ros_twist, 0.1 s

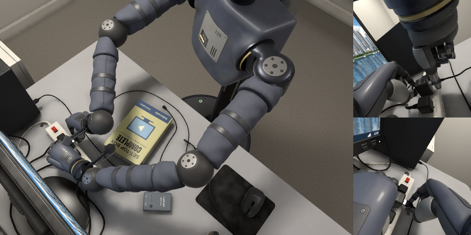R 618 8 59, 21 6 -98, 31 -95 1, 3, tips 16 34 124, 16 59 126, 7 45 63, -10 43 56, -22 42 51. L 677 33 65, 18 -53 -83, -44 71 -55, 0, tips 14 -37 125, 16 -56 126, 6 -43 74, -10 -40 66, -21 -39 59. Base. Camera 566 522 1028, -27 -40 -88, -89 45 7

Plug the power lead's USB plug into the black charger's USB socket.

right_twist: {linear: {x: 0.000, y: -0.003, z: -0.005}, angular: {x: 0.08, y: 0.02, z: 0.04}}
right_gripper: {position: 0.000}
right_thumb: {thumb_x: 0.000, thumb_y: 0.000, thumb_z: 0.000}
right_index: {index_x: 0.000, index_y: 0.000, index_z: 0.000}
right_middle: {middle_x: 0.000, middle_y: 0.000, middle_z: 0.000}
right_ring: {ring_x: 0.000, ring_y: 0.000, ring_z: 0.000}
right_little: {little_x: 0.000, little_y: 0.000, little_z: 0.000}
left_twist: {linear: {x: 0.000, y: 0.000, z: 0.000}, angular: {x: 0.00, y: 0.00, z: 0.00}}
left_gripper: {position: 0.000}
left_thumb: {thumb_x: 0.000, thumb_y: 0.000, thumb_z: 0.000}
left_index: {index_x: 0.000, index_y: 0.000, index_z: 0.000}
left_middle: {middle_x: 0.000, middle_y: 0.000, middle_z: 0.000}
left_ring: {ring_x: 0.000, ring_y: 0.000, ring_z: 0.000}
left_little: {little_x: 0.000, little_y: 0.000, little_z: 0.000}
cmd_vel: {linear: {x: 0.000, y: 0.000}, angular: {z: 0.00}}
